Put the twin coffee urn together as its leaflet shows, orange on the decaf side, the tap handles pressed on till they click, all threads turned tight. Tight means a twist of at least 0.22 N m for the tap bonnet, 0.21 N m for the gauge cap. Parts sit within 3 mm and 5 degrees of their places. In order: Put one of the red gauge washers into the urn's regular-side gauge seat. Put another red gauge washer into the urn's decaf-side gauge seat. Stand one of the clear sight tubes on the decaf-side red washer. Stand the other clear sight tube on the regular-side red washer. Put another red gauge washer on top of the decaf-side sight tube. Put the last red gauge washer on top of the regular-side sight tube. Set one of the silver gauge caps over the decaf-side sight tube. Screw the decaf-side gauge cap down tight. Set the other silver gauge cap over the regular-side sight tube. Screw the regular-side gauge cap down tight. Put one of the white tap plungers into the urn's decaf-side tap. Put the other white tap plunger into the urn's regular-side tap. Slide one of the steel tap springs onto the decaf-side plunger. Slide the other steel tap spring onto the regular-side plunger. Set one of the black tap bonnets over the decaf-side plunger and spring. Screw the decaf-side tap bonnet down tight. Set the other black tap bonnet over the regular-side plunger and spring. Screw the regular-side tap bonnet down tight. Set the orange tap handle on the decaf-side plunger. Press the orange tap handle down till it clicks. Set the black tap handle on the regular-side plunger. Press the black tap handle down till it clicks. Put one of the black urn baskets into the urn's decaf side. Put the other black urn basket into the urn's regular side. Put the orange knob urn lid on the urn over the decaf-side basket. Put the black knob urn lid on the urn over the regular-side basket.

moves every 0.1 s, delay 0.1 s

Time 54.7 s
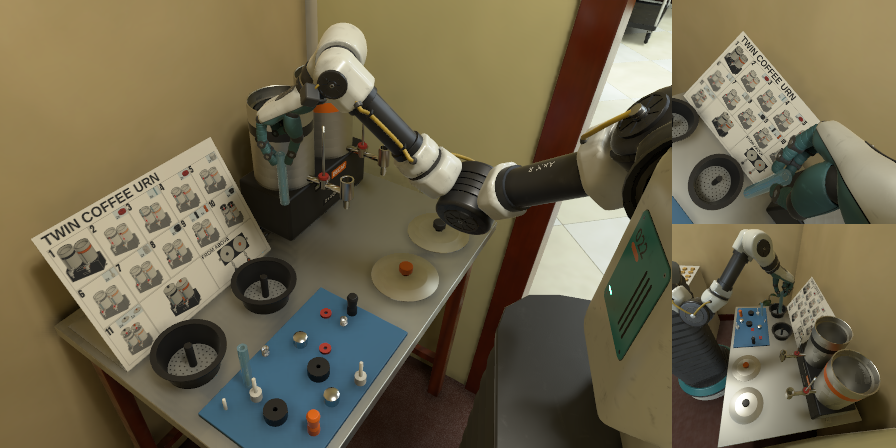C540 R479619444500600500405500533009t514535624i523559625m506560625r490543556l478542551e559622416

R526484553501535500500
R526484553501534499500
R528483556501534499500
R529483557500533500500
R531483559500533500500
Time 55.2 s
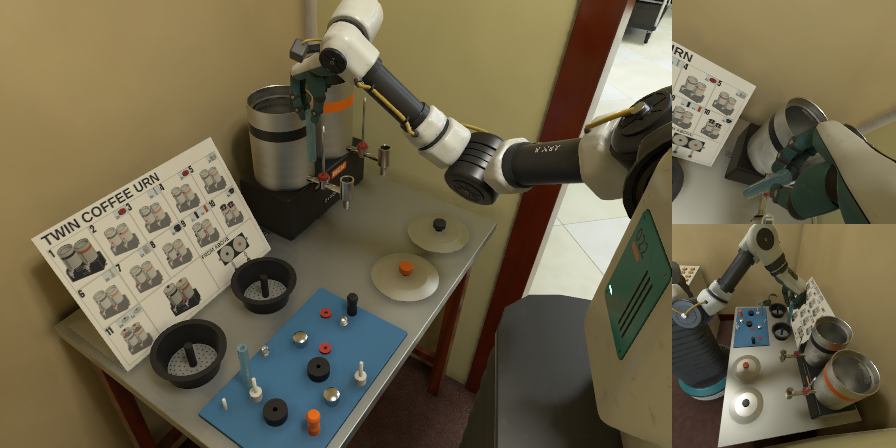C540 R491612471500600499439500579009t514535624i523559625m506560625r490543556l478542551e563613426

R532483560501532500500
R532483561501529499500
R531485560501525499500
R531486559501521499500
R531488557501517500500
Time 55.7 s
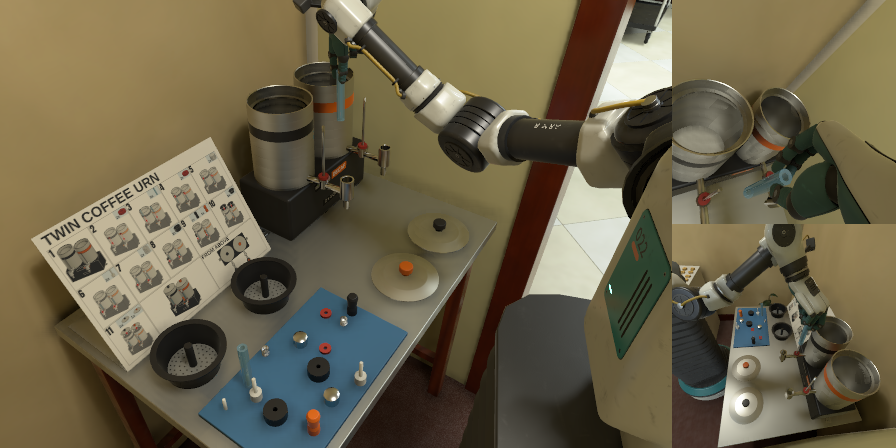C540 R506604502500600499486501599009t514535624i523559625m506560625r490543556l478542551e559600432

R528491551501510500500
R523495542
R516500529
R510504517
R505504507
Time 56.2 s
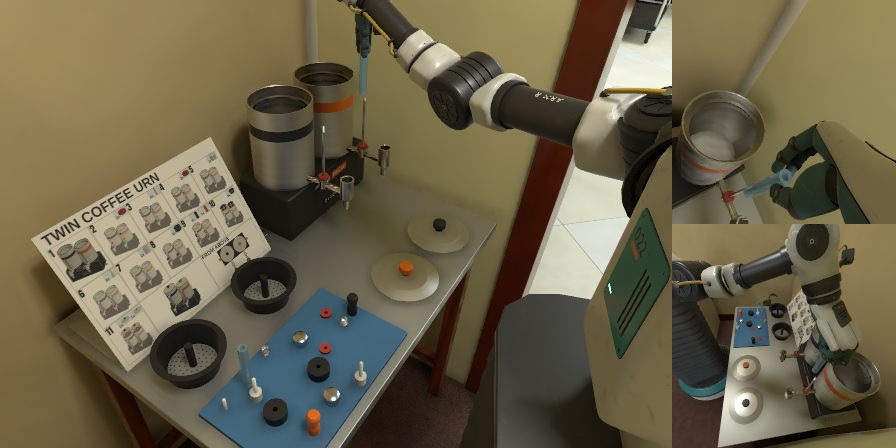C540 R518602526499600499502501600009t514535624i523559625m506560625r490543556l478542551e554584435

hold
hold
hold
hold
hold
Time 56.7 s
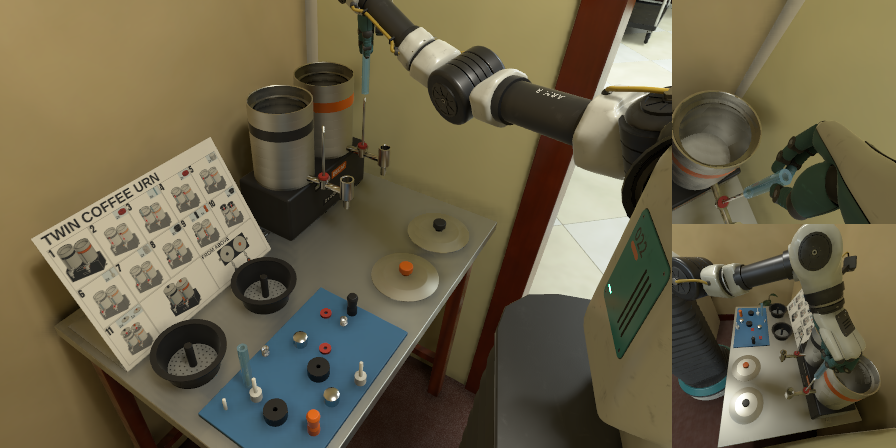C540 R519603528500600500501500600009t514535624i523559625m506560625r490543556l478542551e554582436

hold
hold
R502497497
hold
R502498497
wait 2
R501499497
R501501497
R501504497
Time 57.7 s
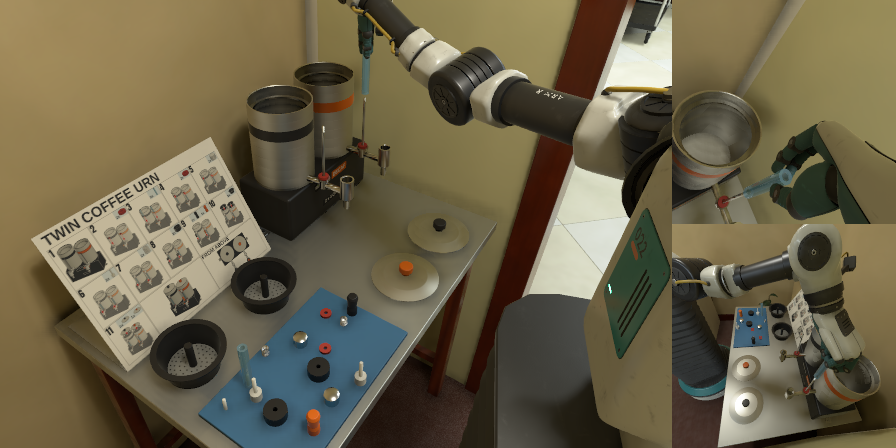C540 R519604528500600500501500600009t514535624i523559625m506560625r490543556l478542551e554583436

R501506498
R501506498
R501507498
R502511497
R502516497
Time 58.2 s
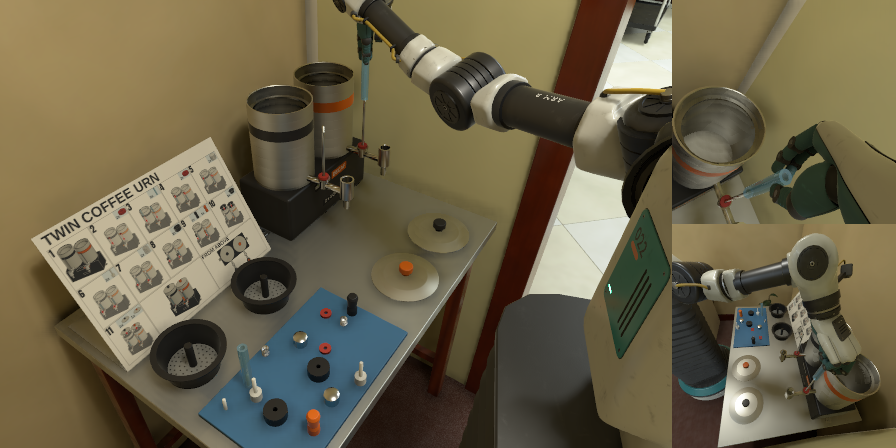C540 R519608528500600500501500600009t514535624i523559625m506560625r490543556l478542551e555585435

R503526497
R502534497
R502542497
R501542497
R501539497
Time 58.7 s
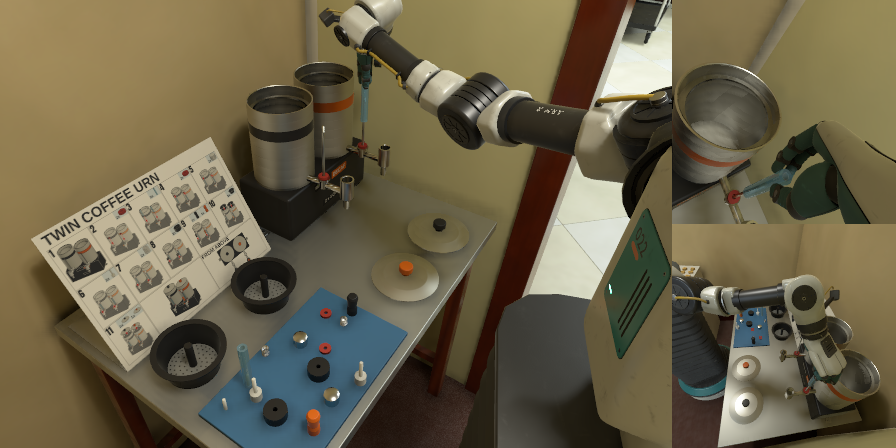C540 R519624528500600500501500600009t514535624i523559625m506560625r490543556l478542551e559593435

R501534498
R502525498t502511497i499494498
R502516497
R501507497
hold
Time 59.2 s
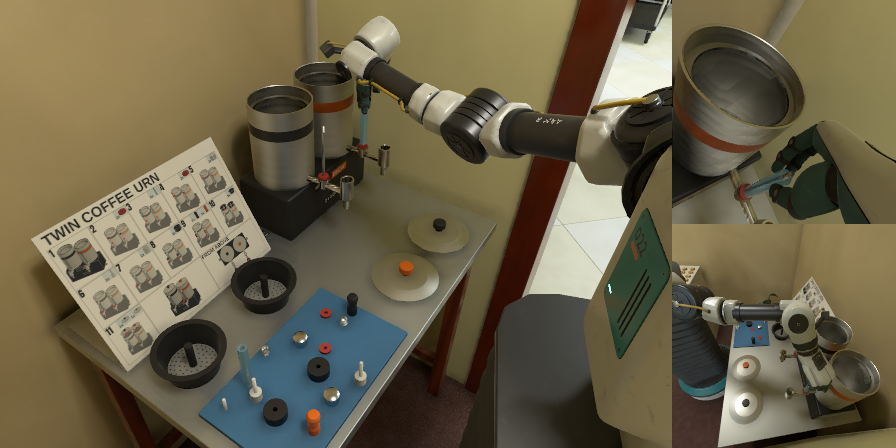C540 R519638528500600500501500600010t515535624i523559625m506559625r490543556l478542551e561599433

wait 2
R502497498
hold
Rt500511497m501496499
R502497498
hold
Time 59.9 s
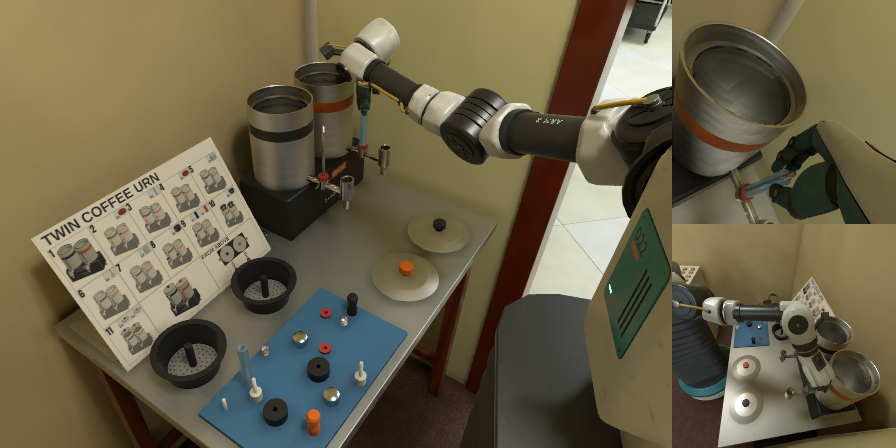C540 R519638528500600500501500600010t515535625i523559625m506560625r490543556l478542551e560599433

hold
hold
Rt501506498i499497499m500497499
Rt501500500i499500500m500499500
Rt500498500i500502500m500502500
Rt500496500i500504500m500505500
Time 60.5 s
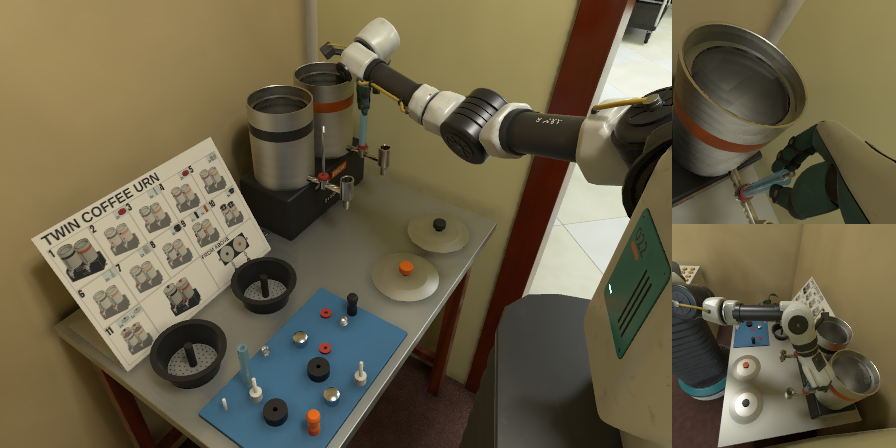C540 R519638528500600500501500600011t514534625i523560625m507560626r490543556l478542551e560599433

Rt500489500i501511500m500511500r500499502l500499501
Rr500496504l501497503
Rt500493500i500506500m500505500r500499505l501498505
Rt500498500r500499503
Rr499501505
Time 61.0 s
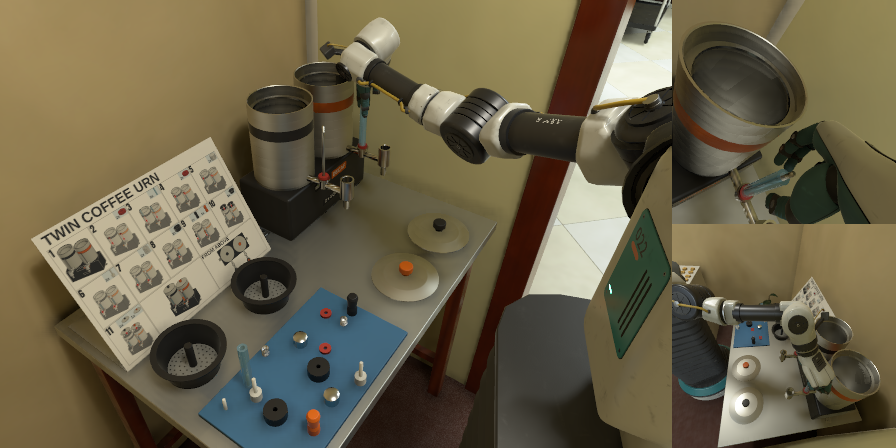C540 R519638528500600500501500600032t514523625i524570625m507571626r490541559l479539554e560599433

Rl500501503
hold
Rr500500502l500500502
Rl500500501
Rl500500501
R502492498r500499501l501500501
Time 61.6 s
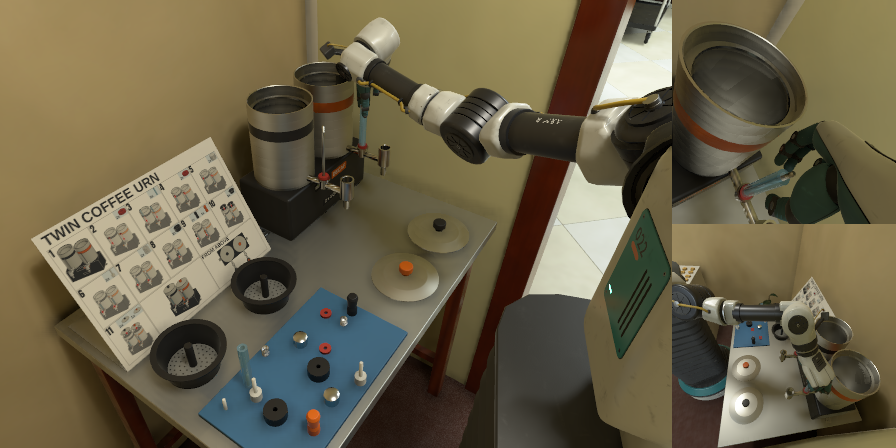C540 R519638528500600500501500600032t514523625i523570625m507571626r490541565l478540558e560599433

R502483498
R499471494500499500500
R495461487500497500500
R488462476500493500500
R480470462500488500500
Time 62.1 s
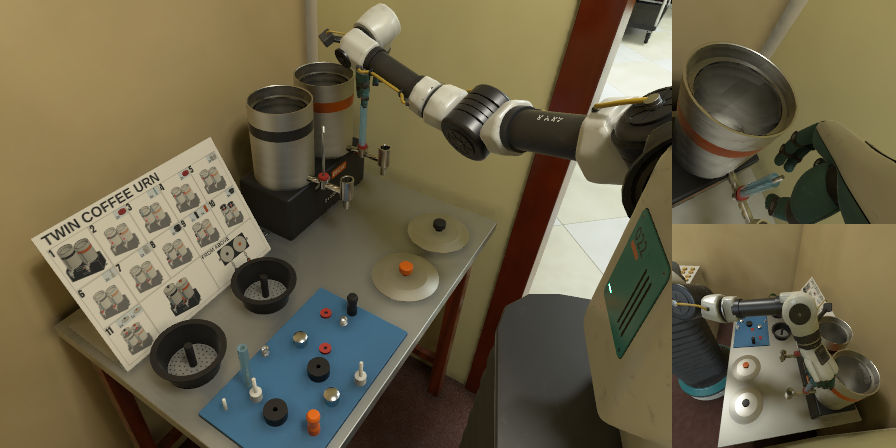C540 R518629526500600500500500600032t514523625i523570625m507571626r490540566l479540559e561598434

R473483450500483500500
R468493442500478500500
R466501437499473500500
R466508436499470500500
R469512436499468500500
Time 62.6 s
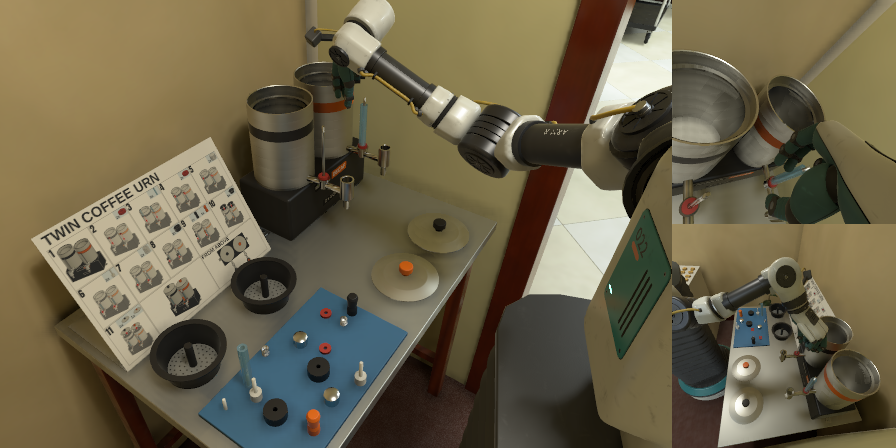C540 R505622503500600501470499595032t514523625i523570625m507571626r490540566l479540559e570607432

R471515436499466500500
R474516437499465500500
R476517438499465500500
R477518439499465500500
R478519440499466500500
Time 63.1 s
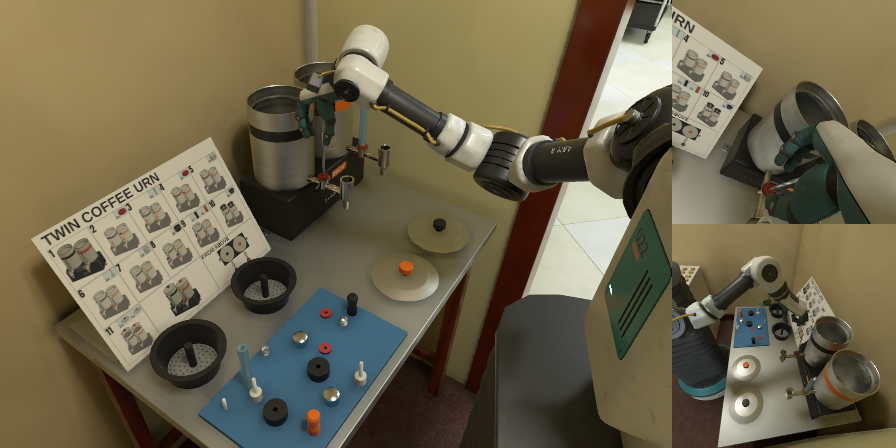C540 R492629473501600501424500565032t514523625i523570625m507571626r490540566l479540559e576616428

R479520440499466500500
R480521439499465501500
R480522439499465501500
R481522439499466500500
R481523437499465500500
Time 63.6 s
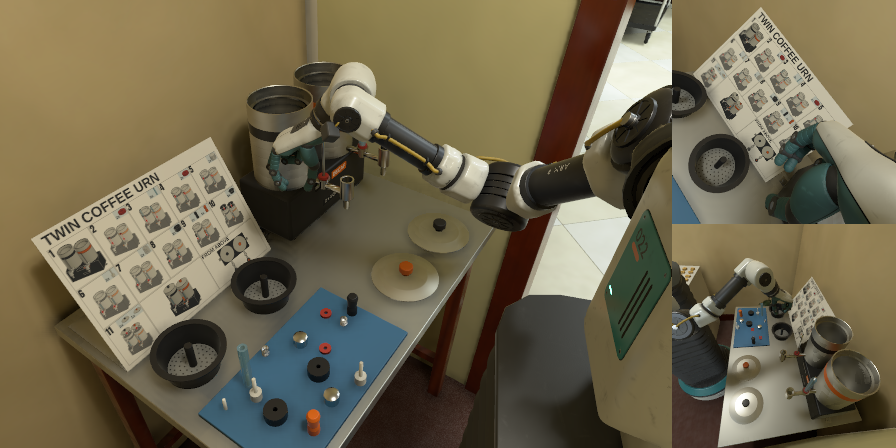C540 R482639445500600501401500513032t514523625i523570625m507571626r490540566l479540559e573626418

R481524436500466500500
R481525436500468500500
R481525434500471500500
R482525435499473500500
R482526436499476500500
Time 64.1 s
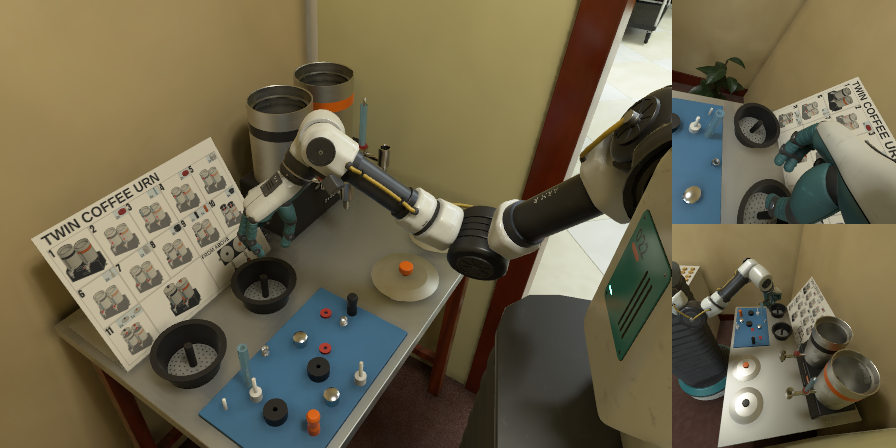C540 R472652414500600500409501459032t514523625i523570625m507571626r490540566l479540559e560635398

R483527439500481501500
R484528443500488501500
R487526451500494500500
R491522466
R496516480
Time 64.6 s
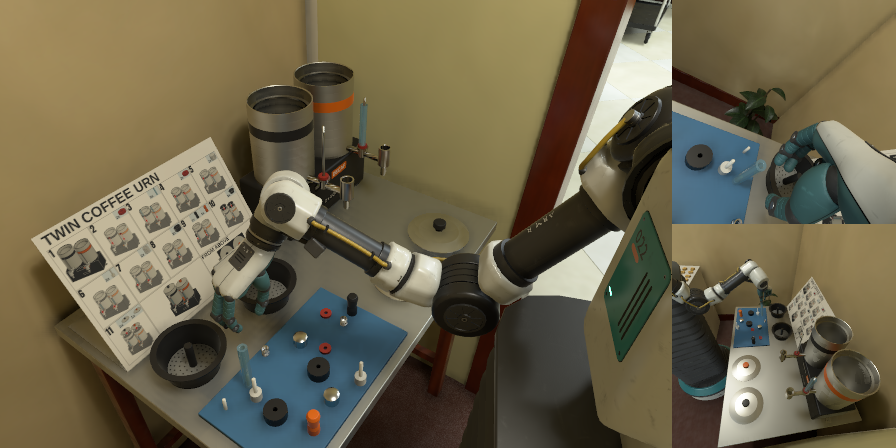C540 R464666386500600500424500435032t514523625i523570625m507571626r490540566l479540559e550638374

R499508492
hold
hold
hold
hold
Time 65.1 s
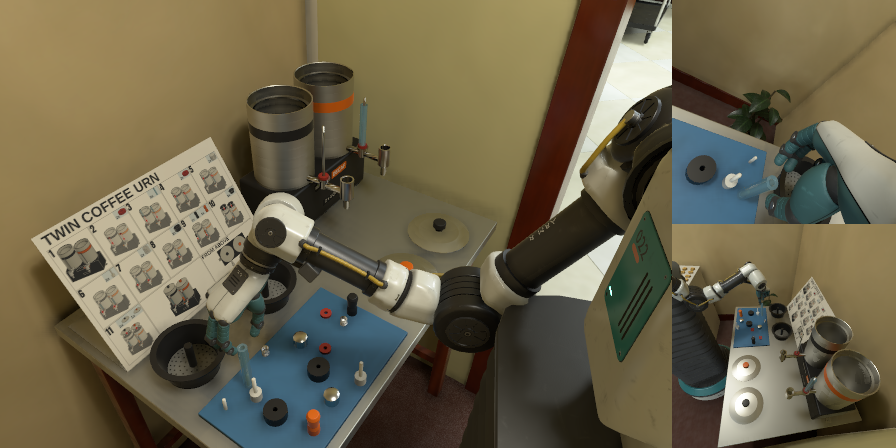C540 R463670381500600500424500435032t514523625i523570625m507571626r490540566l479540559e550638369

hold
R500499499
R499499499
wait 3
R501506499
R501514499
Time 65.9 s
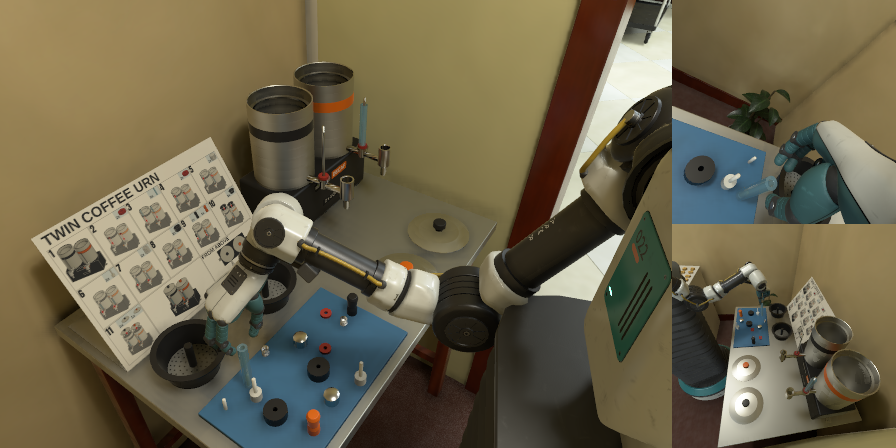C540 R462670381500600500424500435032t514523625i523570625m507571626r490540566l479540559e550638369

R501520500
R500518500
R500511499
hold
hold
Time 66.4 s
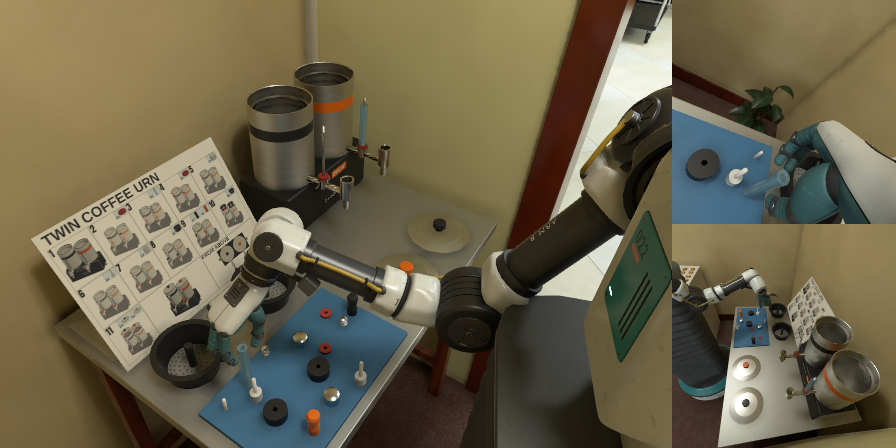C540 R462678381501600500424500435032t514523625i523570625m507571626r490540566l479540559e551639369

hold
R501499499t501507499i500495500m499494499
hold
Ri500495500m500494500
Rt500504500i500495500m500495500
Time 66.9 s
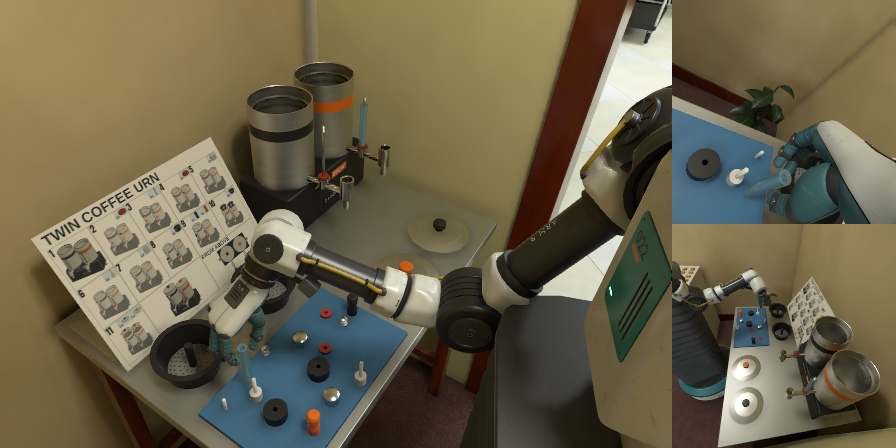C540 R462679381500600500424500435022t515529624i523566625m506565625r490540566l479540559e551639369

Ri500495500m500495500
Rt500503500i500495500m500495500
Rt500504500i500495500m500495500
Ri500495500m500495500
Rt500499500i500494500m500499500
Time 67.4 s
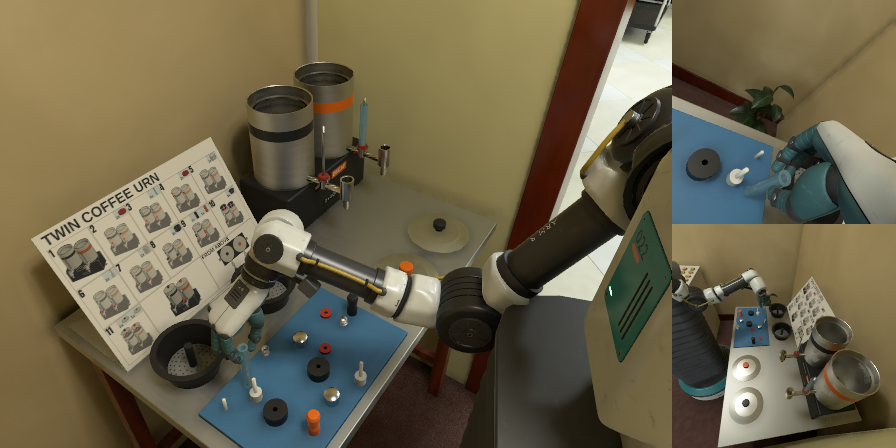C540 R462679381500600500424500435012t515532624i524559626m506559626r490540566l479540559e551639369

Rt500504499i500498499m500498499
Rt501509497i499498498m500497498r500500498l500500498
Rt501512496m500496498r500500497
Rt501509498m500497499l500500497
Ri499495499m500496498r500500497
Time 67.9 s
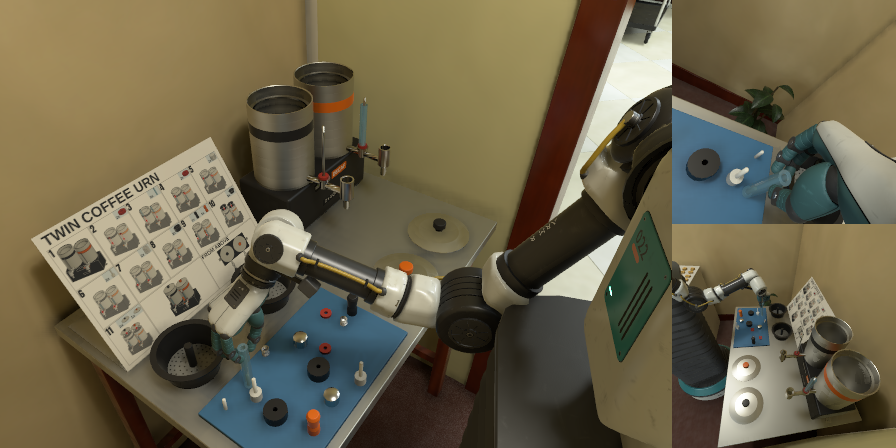C540 R462679381500600500424500435010t516533624i524559625m506558625r490540564l479540558e551639369

Rr500500497l501501498
Rt500508498m499495498l501501498
Rr500500497l501501498
Rt500509497l500500498
R501494499t501510497r500501497l500500498
R501487499l500500498
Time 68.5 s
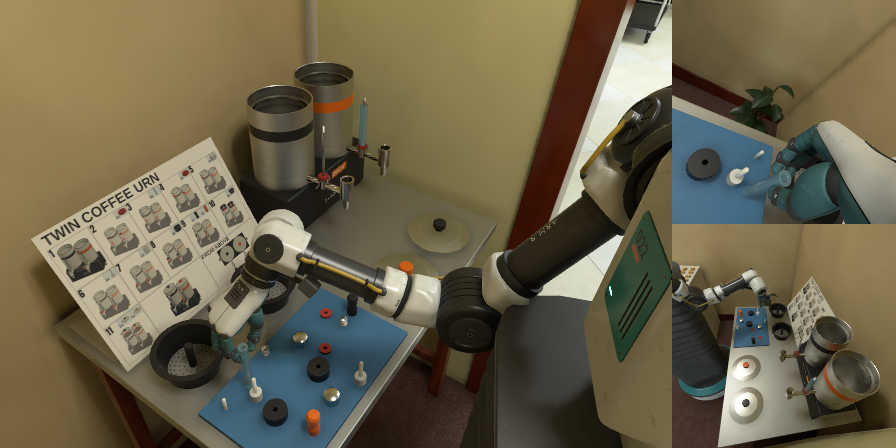C540 R462679381500600500424500435010t515533624i523558625m506558625r490540560l479541554e551639369

R501477500r500501498l500501498
R501468501i499495498r500501498
R503464508500502500500t501510497l500501499
R507464521500507500500
R512464535500514500500t501511497m500495498r500502499
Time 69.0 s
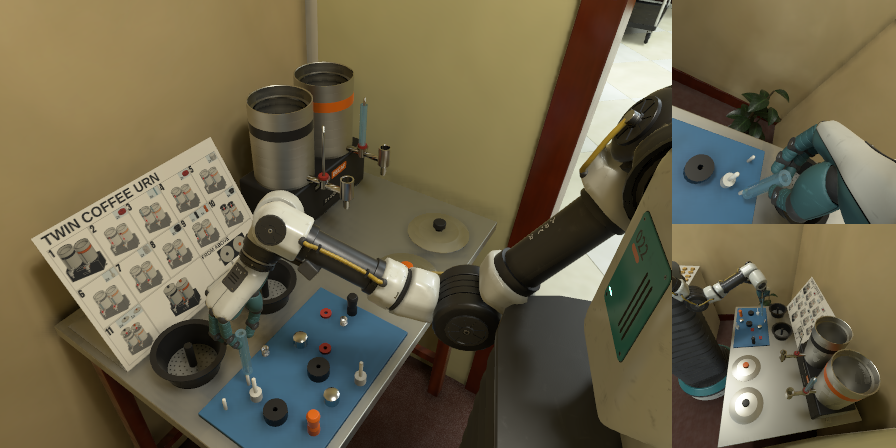C540 R463668382500600500423500436010t515533624i523558625m506558625r490542556l478542551e550638370

R515463546500522500500i499494498
R516463551500529500500
R516465550500532500500
R515467548500533500500
R514470546500533500500
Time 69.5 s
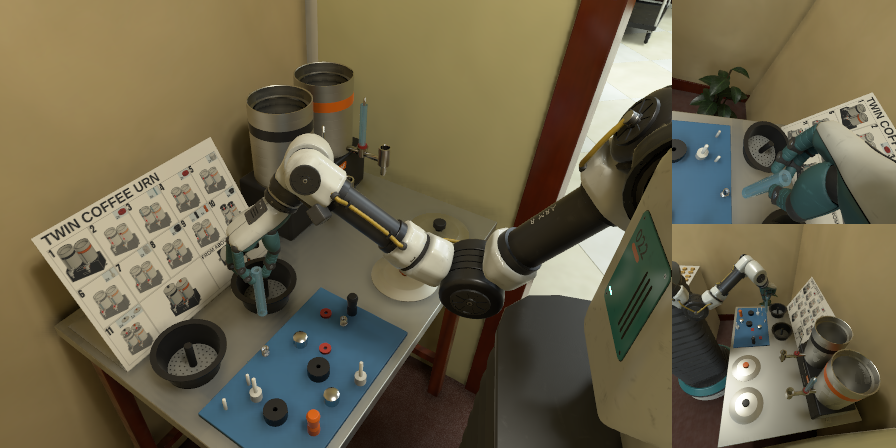C540 R469651404500600500405500469010t515533624i524558625m506558625r490543556l478542551e556638386

R514472543500533499500
R514473542501534499500
R513473541501534500500
R512473540501533500500
R513473540500534500500
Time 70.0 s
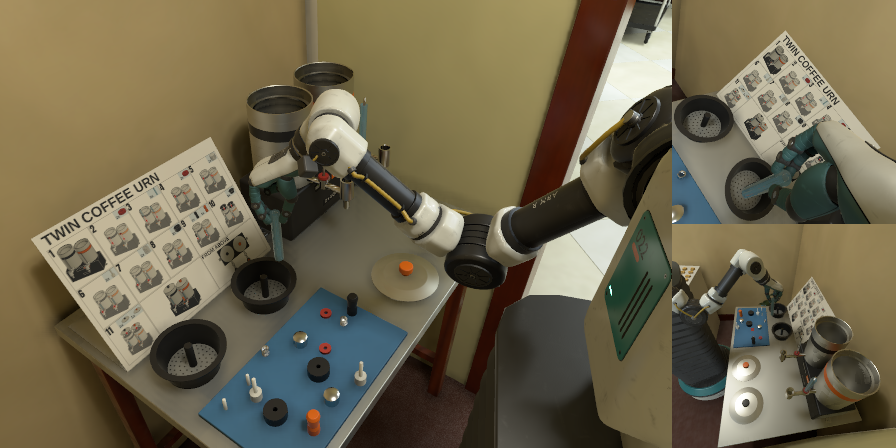C540 R475638426500600500403500525010t515533624i524558625m506558625r490543556l478542551e559635398

R513473540500534500500
R513474539500533500500
R513473541501533499500
R513472542501533499500
R514471544501534499500
